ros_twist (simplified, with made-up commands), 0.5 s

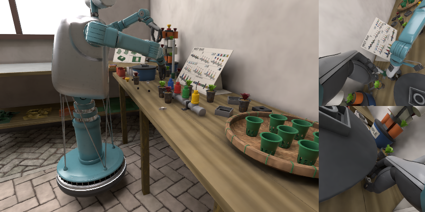R 592 149 777, 0 0 -100, 70 71 1, 26, tips 15 27 125, 24 67 126, 6 67 126. L 564 205 1052, 0 -1 -100, -77 64 0, 4, tips 15 -36 125, 24 -53 125, 6 -58 125. Base. Camera 26 -1227 1078, 35 87 -34, 93 -37 1

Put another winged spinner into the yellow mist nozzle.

right_twist: {linear: {x: -0.001, y: 0.001, z: -0.003}, angular: {x: 0.00, y: 0.00, z: 0.00}}
right_gripper: {position: 0.013}
right_thumb: {thumb_x: 0.000, thumb_y: 0.012, thumb_z: -0.001}
right_index: {index_x: 0.000, index_y: -0.014, index_z: 0.000}
right_middle: {middle_x: 0.000, middle_y: -0.012, middle_z: 0.000}
left_twist: {linear: {x: 0.000, y: 0.000, z: 0.000}, angular: {x: 0.00, y: 0.00, z: 0.00}}
left_gripper: {position: 0.000}
left_thumb: {thumb_x: 0.000, thumb_y: 0.000, thumb_z: 0.000}
left_index: {index_x: 0.000, index_y: 0.000, index_z: 0.000}
left_middle: {middle_x: 0.000, middle_y: 0.000, middle_z: 0.000}
cmd_vel: {linear: {x: 0.000, y: 0.000}, angular: {z: 0.000}}
